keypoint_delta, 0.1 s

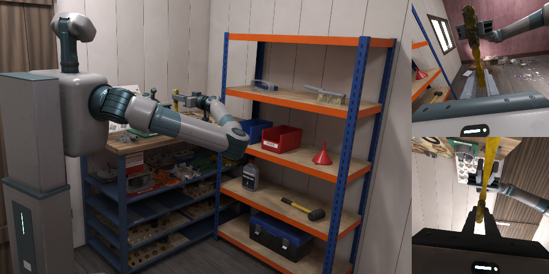R -135 298 1738, -72 -1 69, -69 -1 -72, 21. L -133 410 1734, 71 21 -68, -69 0 -72, 22. Base. Camera 1470, 1 28 96, 100 -4 0

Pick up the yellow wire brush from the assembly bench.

R492497503485502484514502514 L492499504516499515486499483 B492535521
